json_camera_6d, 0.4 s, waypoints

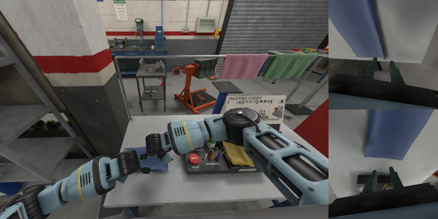R 15 253 600, 26 54 80, -51 -63 59, 34. L -198 300 548, -35 54 77, -36 68 -64, 35. Base. Camera 1454, 0 -79 -62
{"right": {"position": [0.015, 0.253, 0.600], "rotation": [-0.821, 0.559, -0.116, -0.510, -0.626, 0.590], "gripper": 0.034}, "left": {"position": [-0.198, 0.300, 0.548], "rotation": [0.864, 0.502, 0.044, -0.362, 0.679, -0.639], "gripper": 0.035}, "base": [0.000, 0.000, 0.000]}

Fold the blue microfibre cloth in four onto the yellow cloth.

{"right": {"position": [0.016, 0.236, 0.611], "rotation": [-0.712, 0.660, -0.238, -0.633, -0.459, 0.623], "gripper": 0.037}, "left": {"position": [-0.177, 0.293, 0.547], "rotation": [0.774, 0.630, -0.065, -0.492, 0.534, -0.688], "gripper": 0.035}, "base": [0.000, 0.000, 0.000]}
